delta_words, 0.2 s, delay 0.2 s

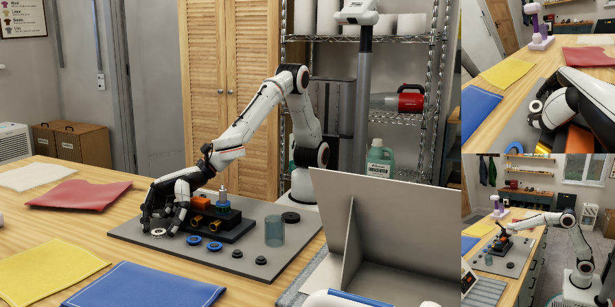R -202 545 1143, -23 76 -60, -93 0 36, 31, tips 22 30 177, 22 103 178, 9 62 105, -14 57 94, -30 55 85. Base. Camera 578, -1 29 96, 100 2 0

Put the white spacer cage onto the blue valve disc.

R down 1 tipaway 0 close 8t499505500i499494500m500500500r500500499l500500500
